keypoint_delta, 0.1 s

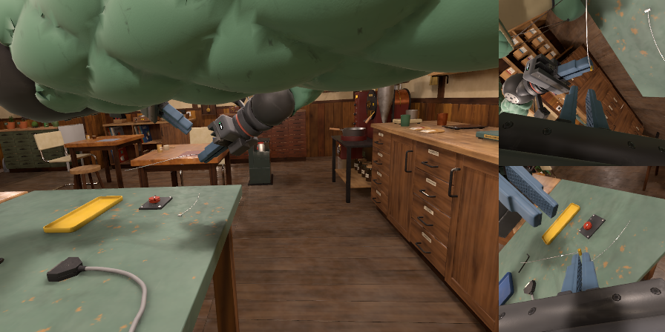R -112 125 684, -77 55 32, 56 33 76, 4. L -156 52 706, 75 65 -8, -32 47 82, 15. Camera 274, -1 22 98, 100 6 0

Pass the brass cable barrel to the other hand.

R505500501496497494489492490 L515520500501498498500498497
